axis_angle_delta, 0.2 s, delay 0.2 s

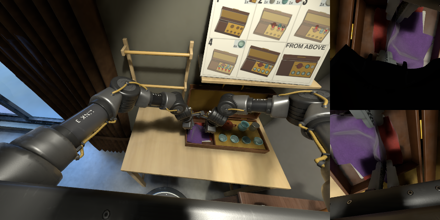R 548 -220 81, 30 0 -95, 95 -7 30, 9. L 555 -135 87, 24 -41 -88, -95 8 -29, 3. Base. Head 5 52. Camera 126 6 757, 62 5 -78, 8 -100 0

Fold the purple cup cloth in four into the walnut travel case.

right position: 1.1 0.5 -1.7; rotation: -0.12 -0.49 -0.86 1.4; gripper: 0.8
left position: 1.3 0.5 -1.6; rotation: 0.30 -0.57 -0.76 1.2; gripper: 0.4
base: 0.0 0.0 0.0
head: -0.1 -0.1
